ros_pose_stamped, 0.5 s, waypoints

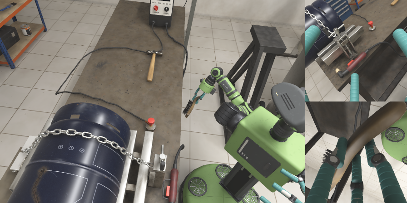R -100 -501 721, 48 -5 -87, -87 11 -49, 29. L 335 83 1174, 9 -99 -7, -99 -9 8, 102. Camera 776 39 1765, -45 -50 -74, -78 62 6
right_pose: {position: {x: -0.1000, y: -0.5011, z: 0.7214}, orientation: {x: -0.639, y: 0.727, z: -0.186, w: 0.168}}
right_gripper: {position: 0.0291}
left_pose: {position: {x: 0.3355, y: 0.0830, z: 1.1742}, orientation: {x: 0.559, y: -0.472, z: 0.483, w: 0.481}}
left_gripper: {position: 0.1020}

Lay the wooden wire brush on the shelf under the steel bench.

right_pose: {position: {x: -0.0999, y: -0.5011, z: 0.6710}, orientation: {x: -0.638, y: 0.728, z: -0.187, w: 0.171}}
right_gripper: {position: 0.0203}
left_pose: {position: {x: 0.3358, y: 0.0833, z: 1.1241}, orientation: {x: 0.559, y: -0.472, z: 0.483, w: 0.481}}
